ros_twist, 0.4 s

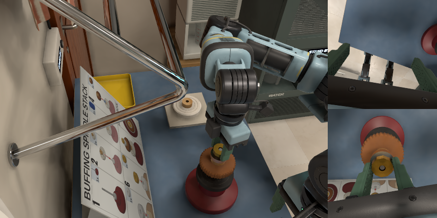R 429 -206 196, 0 0 -100, -4 100 0, 35. L 428 57 276, 0 0 -100, 0 -100 0, 110. Base. Camera 730 188 828, -25 -65 -72, -94 34 2

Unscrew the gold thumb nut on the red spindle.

right_twist: {linear: {x: 0.000, y: 0.001, z: 0.000}, angular: {x: 0.00, y: 0.01, z: 1.99}}
right_gripper: {position: 0.050}
left_twist: {linear: {x: 0.000, y: 0.000, z: 0.000}, angular: {x: 0.00, y: 0.00, z: 0.00}}
left_gripper: {position: 0.110}
cmd_vel: {linear: {x: 0.000, y: 0.000}, angular: {z: 0.000}}
